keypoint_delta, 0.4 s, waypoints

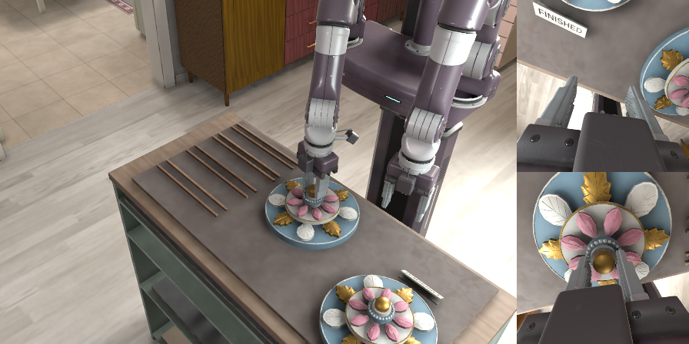R 137 861 924, 0 100 1, -56 -1 83, 37. L 317 801 797, 0 100 0, -84 0 55, 67. Base. Camera 1834, 0 66 75, 100 0 0

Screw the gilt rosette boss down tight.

R500501500525499543476499456 L500500500 B500500500
